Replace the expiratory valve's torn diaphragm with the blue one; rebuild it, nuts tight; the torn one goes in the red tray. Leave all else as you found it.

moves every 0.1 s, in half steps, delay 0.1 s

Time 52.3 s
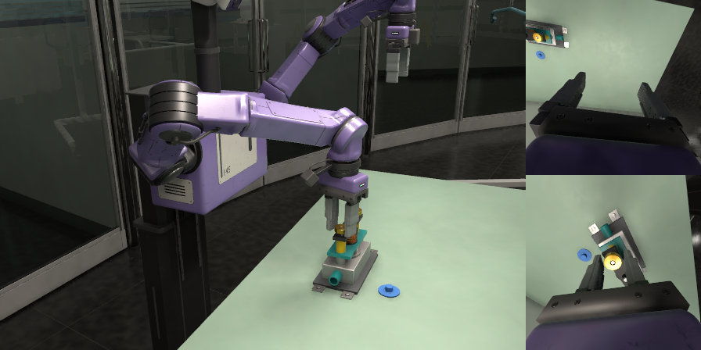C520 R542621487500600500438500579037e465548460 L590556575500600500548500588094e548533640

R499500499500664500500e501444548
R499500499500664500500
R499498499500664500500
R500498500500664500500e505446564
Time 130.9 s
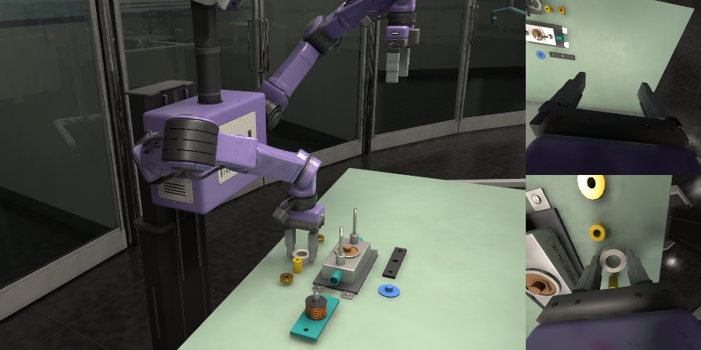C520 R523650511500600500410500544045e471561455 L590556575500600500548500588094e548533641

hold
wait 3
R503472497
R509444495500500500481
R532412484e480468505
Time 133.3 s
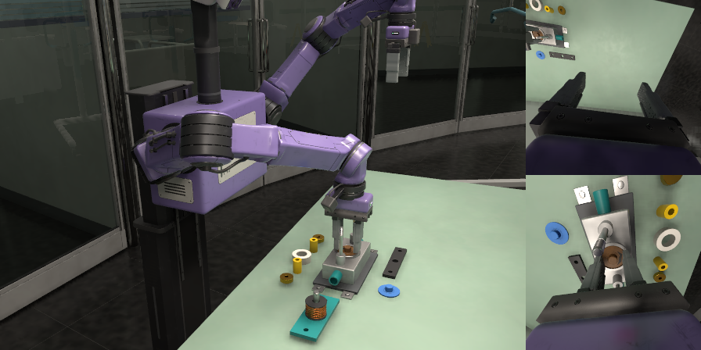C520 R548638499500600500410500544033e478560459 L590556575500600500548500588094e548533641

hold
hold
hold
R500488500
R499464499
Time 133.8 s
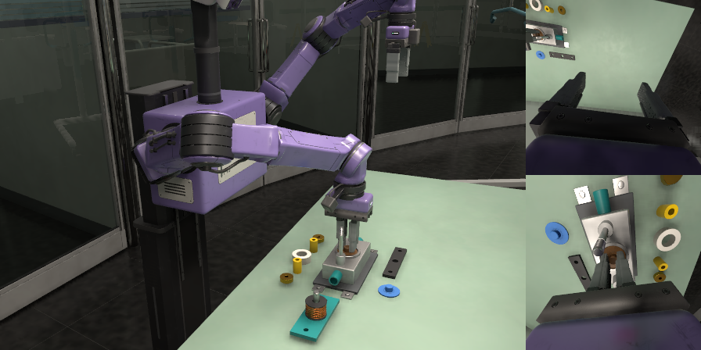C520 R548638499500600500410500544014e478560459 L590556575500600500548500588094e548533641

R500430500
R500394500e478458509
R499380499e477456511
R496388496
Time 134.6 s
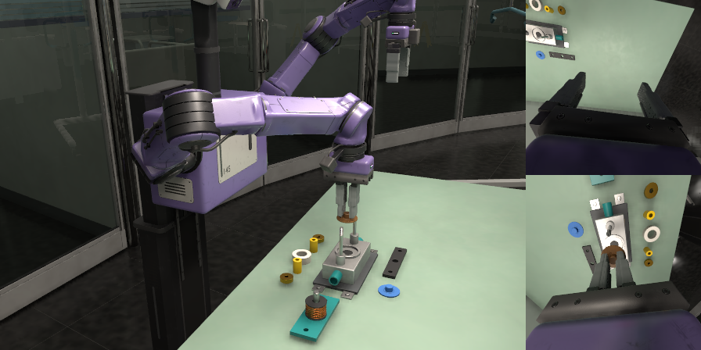C520 R546615495500600500410500544014e471551460 L590556576500600500548500588094e548533641

R441490361e407536450
R435494355e404542453
R434498351e405544460
R434498351e409544467
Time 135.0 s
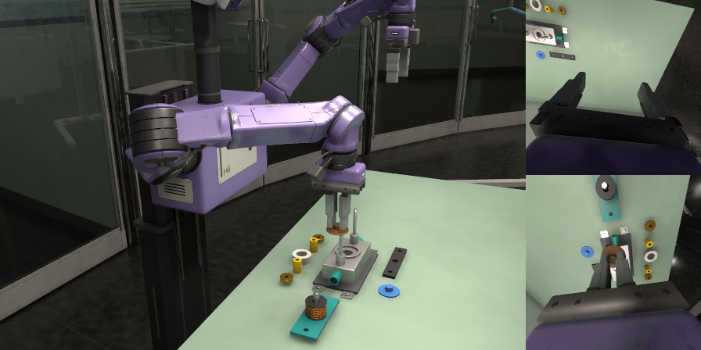C520 R538613475501600500410500544014e458555453 L590556575500600500548500588094e548533641

R433500349e417544473
R433502349e423544479
R434500348e433542484
R434502348
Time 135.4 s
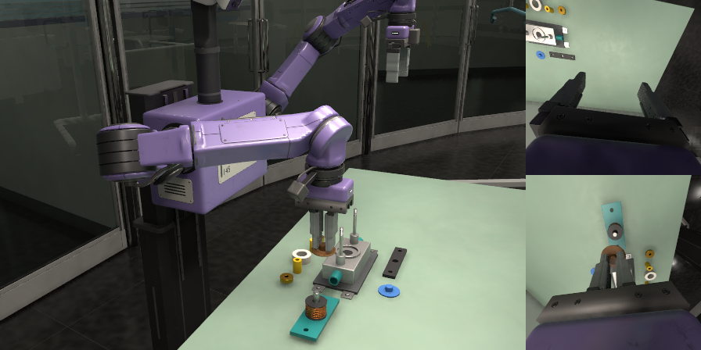C520 R528613453501600501410500544014e445562448 L590556575500600500548500588094e548533641

R434500348
R434502348
R434504348
R434508348
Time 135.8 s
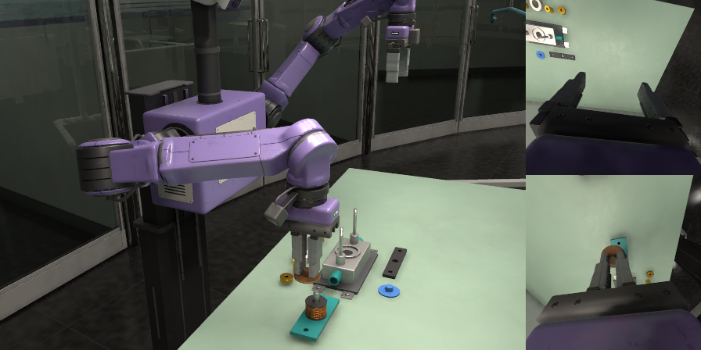C520 R518613431501600501410500544014e437567447 L590556575500600500548500588094e548533641

R435516349
R434526351
R437542357e503526494
R441562364
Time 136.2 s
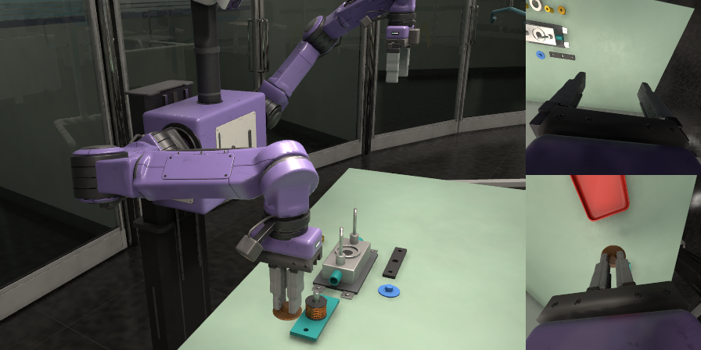C520 R508615409500600501410500544014e434570446 L590556575500600500548500588094e548533641

R449588381
R458612402
R471618431
R482606457
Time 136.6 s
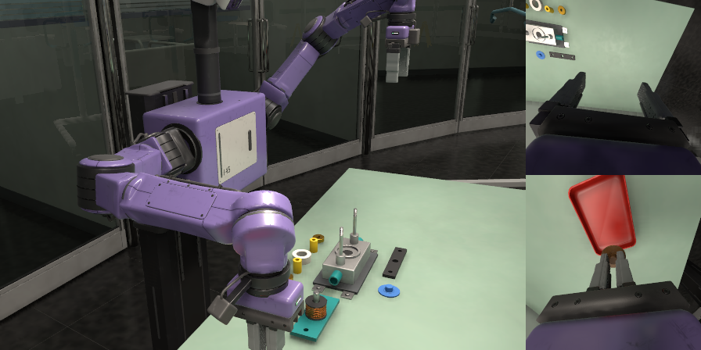C520 R501628392500600501410500544014e436575445 L590556575500600500548500588094e548533641

R491578478
R497548491
R500522497
hold
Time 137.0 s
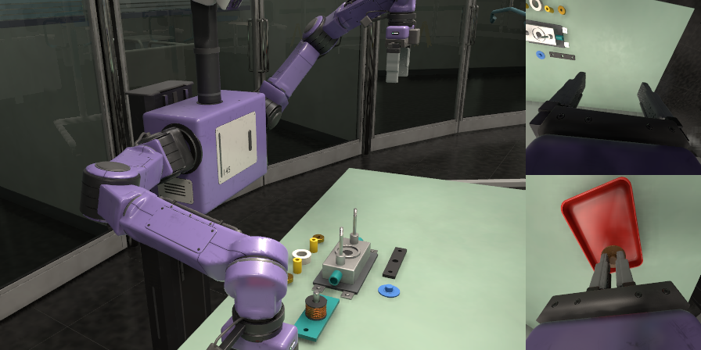C520 R499640388500600500410500544014e437578444 L590556575500600500548500588094e548533641

hold
hold
R500516500
R500532500
R500542500
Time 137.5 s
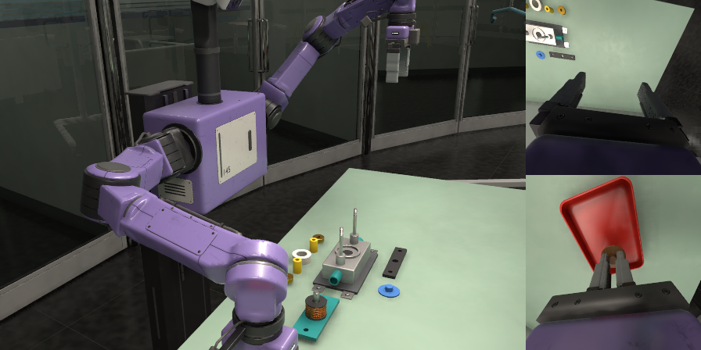C520 R499640388500600500410500544014e437578444 L590556575500600500548500588094e548533641

R500542500
R500534500
R500524500
R500514500
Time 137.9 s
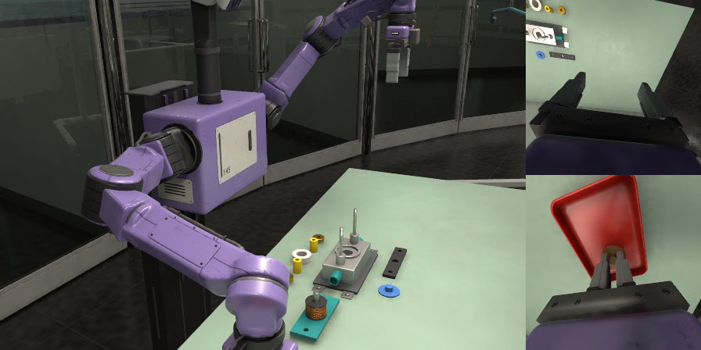C520 R499647388500600500410500544014e438580444 L590556575500600500548500588094e548533641

R500508500
hold
hold
hold
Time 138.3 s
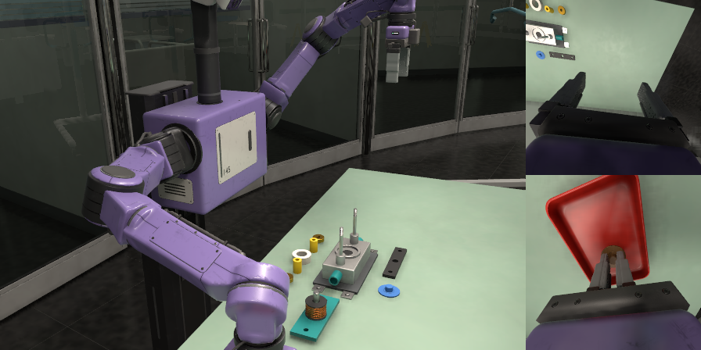C520 R499649388500600500410500544014e438580444 L590556575500600500548500588094e548533641

hold
R500500500500500500519
hold
hold
hold
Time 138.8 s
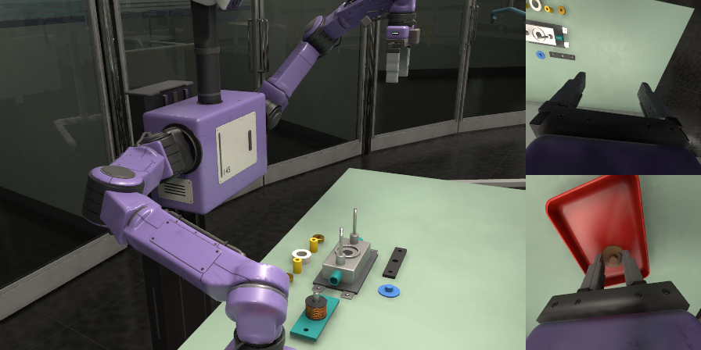C520 R499649388500600500410500544033e438580444 L590556575500600500548500588094e548533641

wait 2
R509478513
R519458529
R543444558
R561446585e496486501
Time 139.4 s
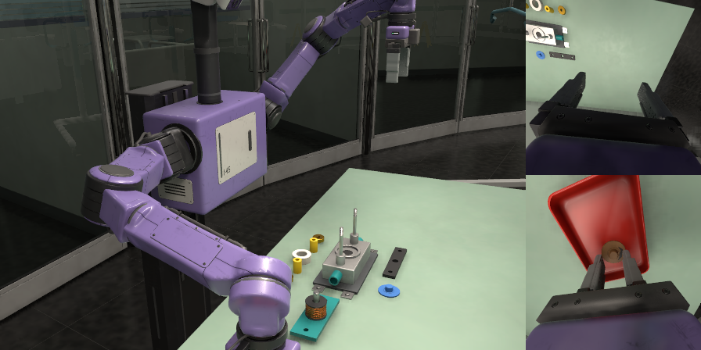C520 R501646390500600500410500544033e438579444 L590556575500600500548500588094e548533641

R579456607
R588470620500500500510
R592480625
R594488626
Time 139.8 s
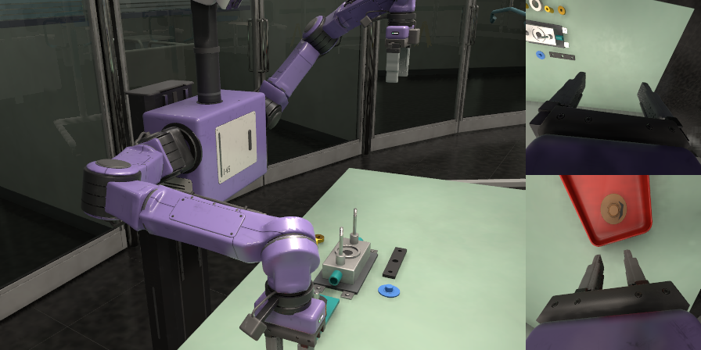C520 R512639405500600499410500544044e438577445 L590556575500600500548500588094e548533641

R594492626
R594498626e559480505
R595500627
R594500629
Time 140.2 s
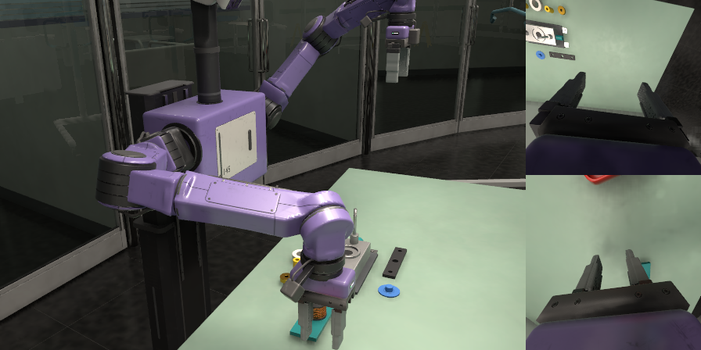C520 R526638423500600499410500544043e444573445 L590556575500600500548500588094e548533641

R595500627
R594500629e586478521
R595500627e591478527
R595500627e595484531
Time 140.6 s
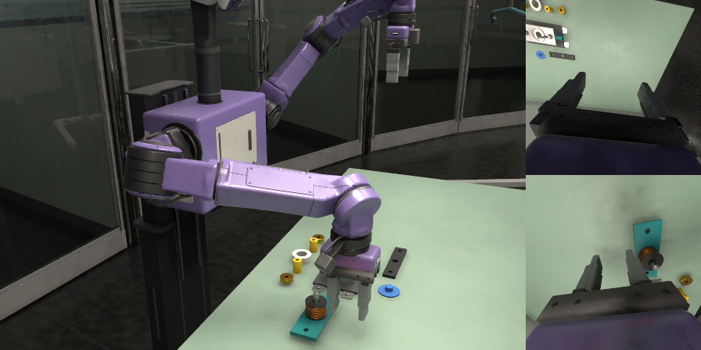C520 R540638441500600499410500544043e456569447 L590556575500600500548500588094e548533641

R595502627e599486538
R595504627e603490546
R592508625e603494551
R587512619e597500554
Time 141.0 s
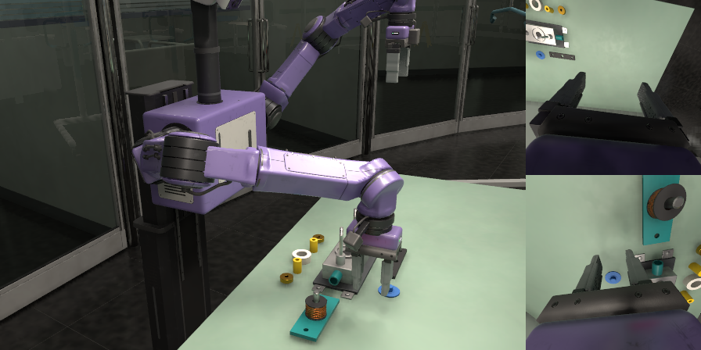C520 R554638460500600499410500544043e470567452 L590556575500600500548500588094e548533641

R570518598
R550522571
R530518541
R515512519
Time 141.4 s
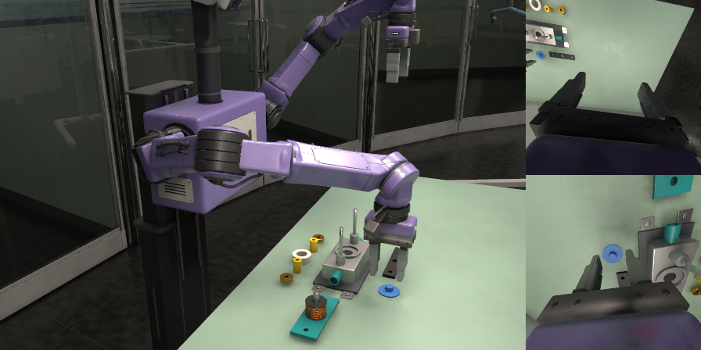C520 R565641474500600499410500544043e484567459 L590556576500600500548500588094e548533641

hold
hold
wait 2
R499518499
R499536499
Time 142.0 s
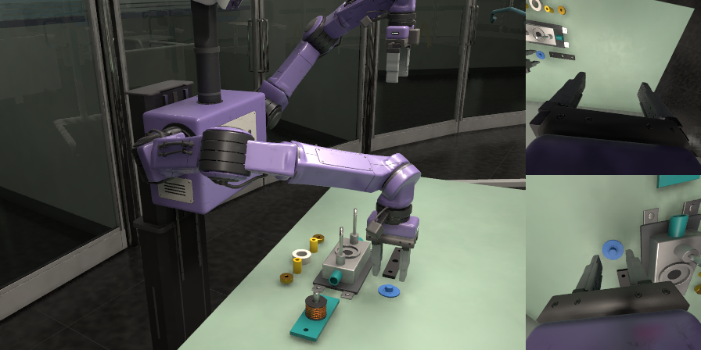C520 R566642476500600500410500544043e486568461 L590556575500600500548500588094e548533641

R499546499
R501542499
R501530499
hold
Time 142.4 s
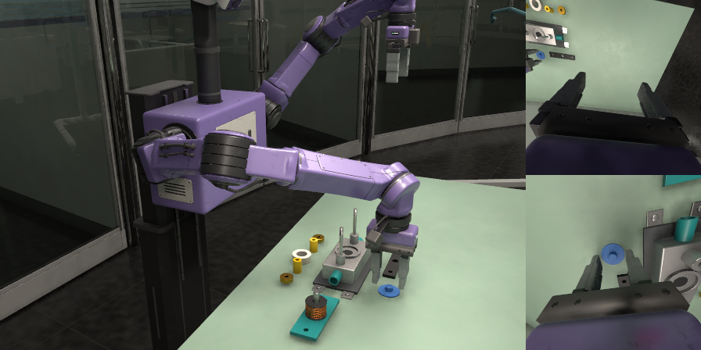C520 R566647475500600500410500544043e486570461 L590556575500600500548500588094e548533641

hold
R500502500500500500490
hold
hold
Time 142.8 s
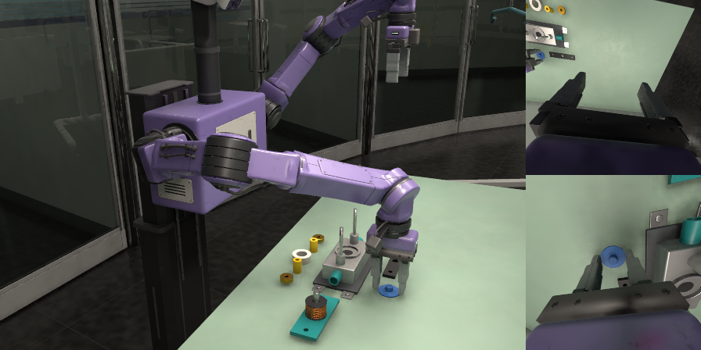C520 R566649475500600500410500544033e487571461 L590556575500600500548500588094e548533641

hold
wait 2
R499500499500500500477
hold
hold
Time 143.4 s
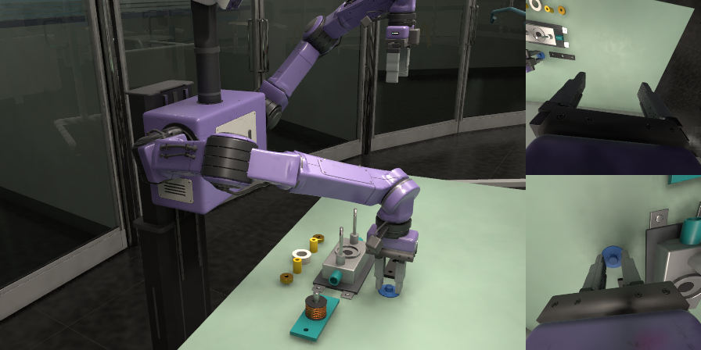C520 R566649475500600500410500544015e487571461 L590556575500600500548500588094e548533641

R500500500
R499488501
R497468503
R493438510
R484410521e477460496
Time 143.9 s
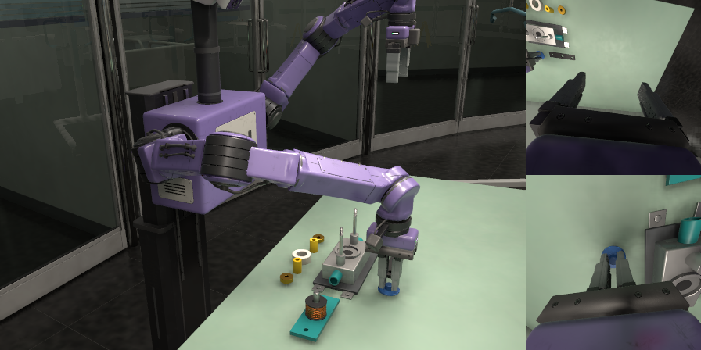C520 R566647475500600500410500544015e487570461 L590556575500600500548500588094e548533641

R468404541e469450496
R450412564e462448495
R432438583e459448494
R421466597e462456495
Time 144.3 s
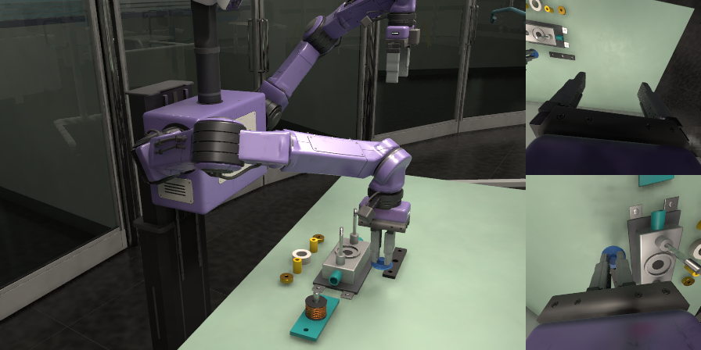C520 R562634481501600500410501544015e483564460 L590556575500600500548500588094e548533641

R421492597
R429512586
R447524563
R466528540
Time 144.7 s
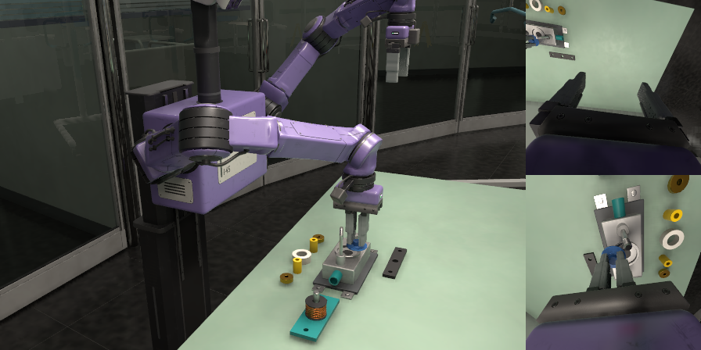C520 R551632495501600499410501544015e477558460 L590556575500600500548500588094e548533641

R484526521
hold
hold
hold
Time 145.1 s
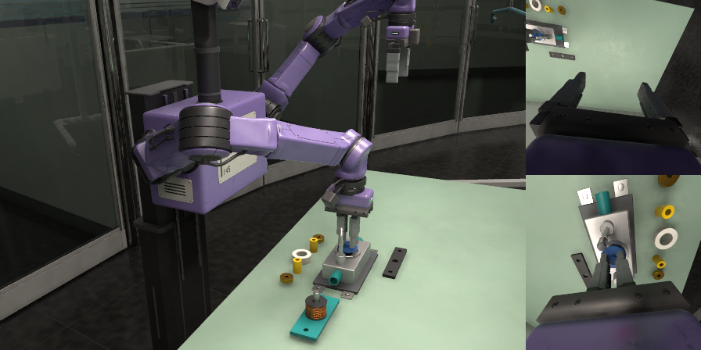C520 R548636499500600500410500544015e477557460 L590556575500600500548500588094e548533641

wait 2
R500504500
R500508500
R500512500
R500514500
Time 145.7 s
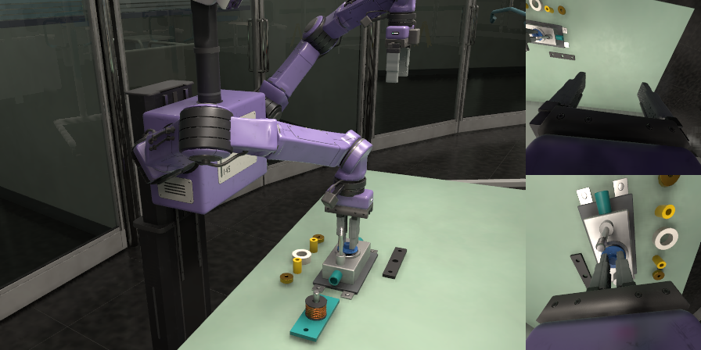C520 R548636499500600500410500544015e478558460 L590556575500600500548500588094e548533641

R500512500
hold
hold
hold
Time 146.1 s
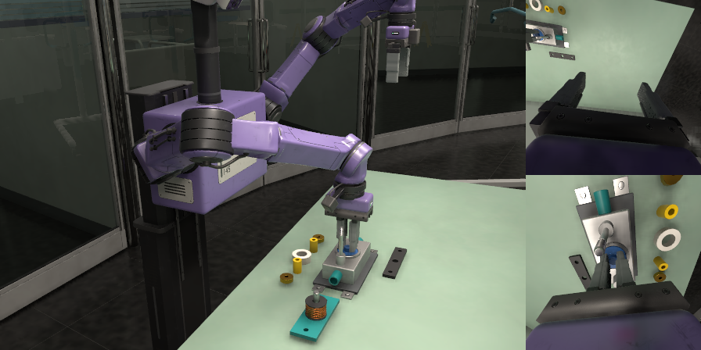C520 R548638499500600500410500544015e478558460 L590556575500600500548500588094e548533641

R499500499500500500516
hold
hold
R500500500
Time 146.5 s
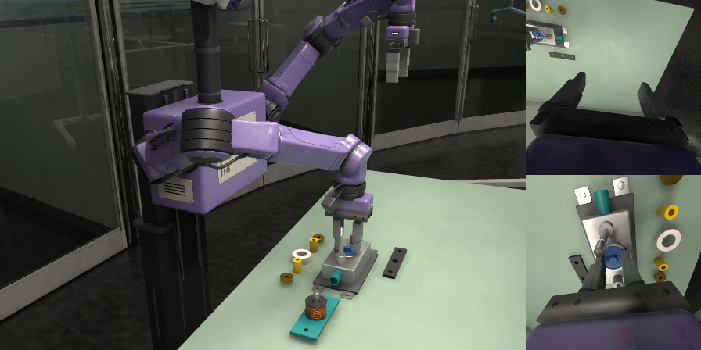C520 R548638499500600500410500544031e478558459 L590556575500600500548500588094e548533641

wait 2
R499484501
R493470504500500500540e490492498
R471462513500500500540
R445464527500500500525
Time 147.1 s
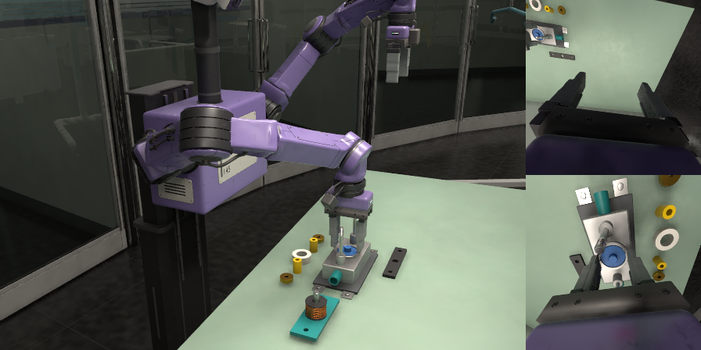C520 R548636499500600500410500544063e478558460 L590556575500600500548500588094e548533641

R415476541
R394490550e444476484
R387512554e451488483
R389534552e462500483
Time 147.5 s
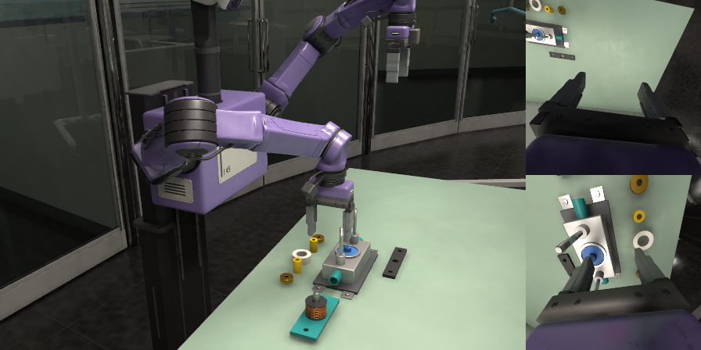C520 R536632505501600500410501544073e471554458 L590556575500600500548500588094e548533641

R417552540
R445558527
R471546513
R487530507
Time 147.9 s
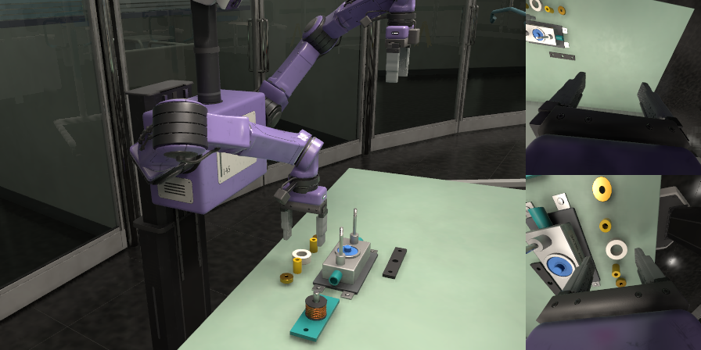C520 R524639510501600500410501544073e467554456 L590556575500600500548500588094e548533641

hold
hold
hold
hold
R500518500500498500490
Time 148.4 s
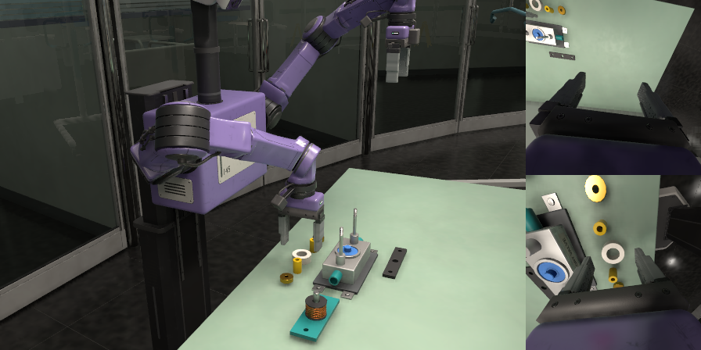C520 R523642511500600500410500544073e468556456 L590556575500600500548500588094e548533641

R500534500
R500544500
R500542500
R500530500
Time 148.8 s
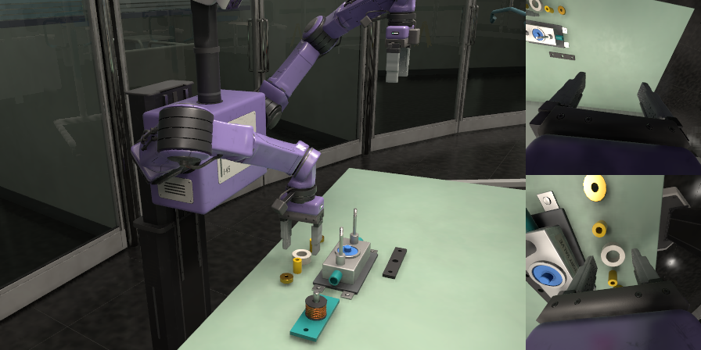C520 R523645511500600500410500544063e470557456 L590556575500600500548500588094e548533641

R500518500
Re502512496
hold
hold
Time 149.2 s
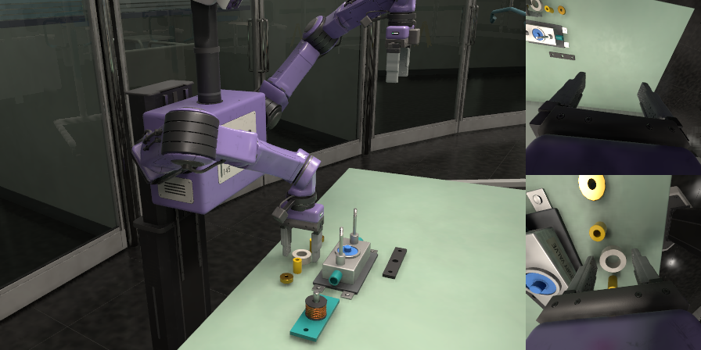C520 R523649511500600500410500544063e471558456 L590556575500600500548500588094e548533641

hold
hold
R500500500500502500477
hold
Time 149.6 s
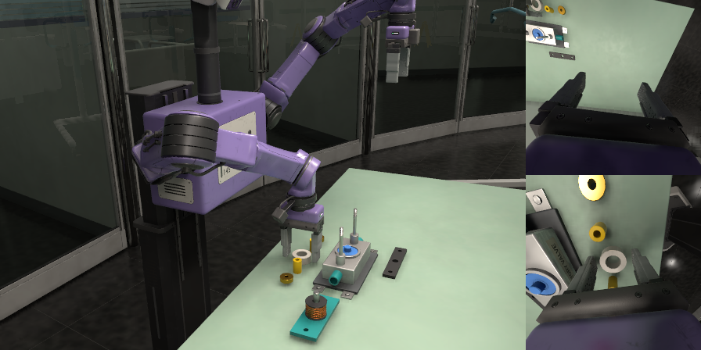C520 R523649511500600500410500544063e471559455 L590556575500600500548500588094e548533641

hold
hold
R500496500
R500476500
R501448499
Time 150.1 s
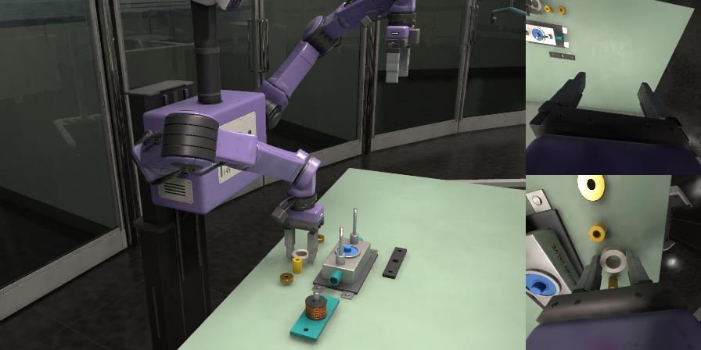C520 R523649511500600500410500544044e471559455 L590556575500600500548500588094e548533641

R510412496
R519386491e466458507
R542378480
R565386469
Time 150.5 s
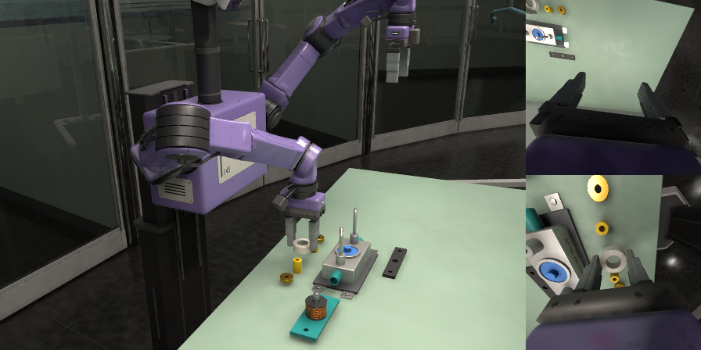C520 R524640510500600500410501544044e467555456 L590556575500600500548500588094e548533641

R591418456
R609452447e542500518
R611486448e555516514
R599514454
